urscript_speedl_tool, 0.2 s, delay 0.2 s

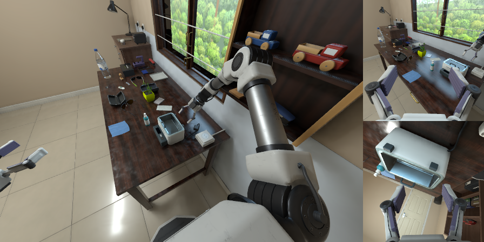R 22 562 577, -59 79 -15, 64 34 -69, 72. L -470 334 212, 22 7 97, 98 2 -22, 96. Camera 741, 0 72 69, 100 0 0

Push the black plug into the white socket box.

speedl(in_tool([0.071, 0.058, -0.010, -0.28, 0.49, -0.36]), a=5) # right
rq_move(80) # right
speedl(in_tool([0.000, 0.000, 0.000, 0.00, 0.00, 0.00]), a=5) # left
rq_move(0) # left
